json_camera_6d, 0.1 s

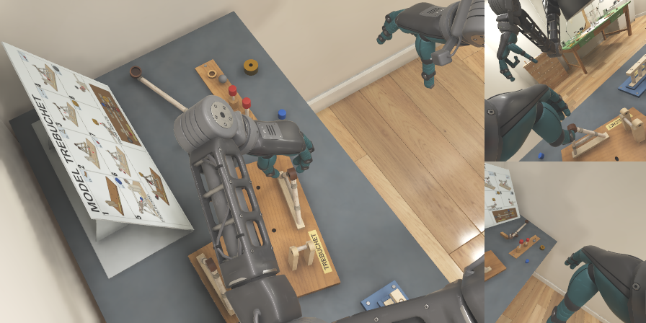R 284 -178 998, 4 46 89, -53 -74 41, 96, tips 15 -12 123, 24 105 124, 6 106 125, -10 40 66. L 78 11 1026, 15 45 88, -94 35 -1, 29, tips 15 -25 125, 24 -69 125, 7 -69 126, -10 -40 64. Base. Camera 1108, -4 -46 -89
{"right": {"position": [0.284, -0.178, 0.998], "rotation": [-0.847, 0.485, -0.216, -0.530, -0.742, 0.411], "gripper": 0.096, "thumb": [0.015, -0.012, 0.123], "index": [0.024, 0.105, 0.124], "middle": [0.006, 0.106, 0.125], "ring": [-0.010, 0.040, 0.066]}, "left": {"position": [0.078, 0.011, 1.026], "rotation": [0.310, 0.822, -0.478, -0.938, 0.346, -0.014], "gripper": 0.029, "thumb": [0.015, -0.025, 0.125], "index": [0.024, -0.069, 0.125], "middle": [0.007, -0.069, 0.126], "ring": [-0.010, -0.040, 0.064]}, "base": [0.000, 0.000, 0.000]}

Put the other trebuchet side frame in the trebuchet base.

{"right": {"position": [0.284, -0.178, 0.998], "rotation": [-0.847, 0.486, -0.216, -0.530, -0.742, 0.410], "gripper": 0.096, "thumb": [0.015, -0.012, 0.123], "index": [0.024, 0.105, 0.124], "middle": [0.005, 0.106, 0.125], "ring": [-0.010, 0.040, 0.066]}, "left": {"position": [0.050, 0.036, 1.000], "rotation": [0.358, 0.808, -0.468, -0.925, 0.376, -0.056], "gripper": 0.029, "thumb": [0.016, -0.024, 0.125], "index": [0.024, -0.069, 0.125], "middle": [0.006, -0.069, 0.125], "ring": [-0.010, -0.040, 0.065]}, "base": [0.000, 0.000, 0.000]}
